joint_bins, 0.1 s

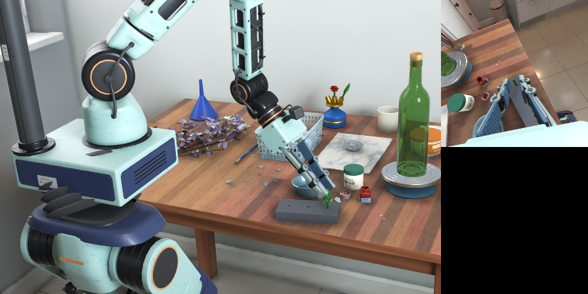R joints 52 43 17 134 65 -49 -12, 271 -372 78, -7 -65 -76, -99 12 0, 24. Torso joints 323. Base. Camera -1011 -832 745, 81 45 -38, 46 -88 -7

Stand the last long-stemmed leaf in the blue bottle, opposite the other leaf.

129 129 127 127 126 128 129 44 128 128 128 128
